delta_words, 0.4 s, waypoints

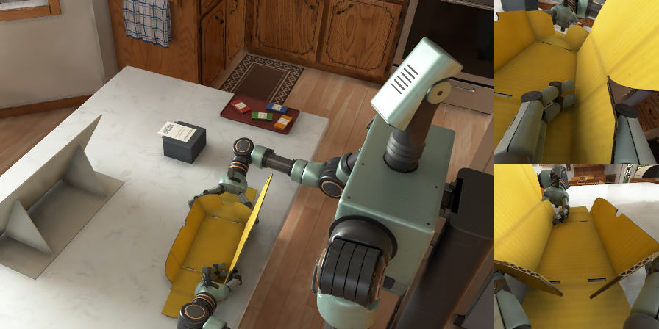R -26 1118 992, -27 34 -90, -96 0 29, 126, tips 0 -102 126, 12 104 127, -12 102 129. L -6 1128 803, 32 35 88, 94 -24 -25, 10, tips 0 18 146, 12 -11 146, -12 -8 145. Base. Camera 2073, 3 67 74, 100 -4 0

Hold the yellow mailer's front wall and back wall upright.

R left 1 near 1 tipaway 0t500512510i500498501m500486509 L right 3 down 10 near 2 tipnear 1 tipright 1 close 1t500497499i500500500m500496502 B500500500
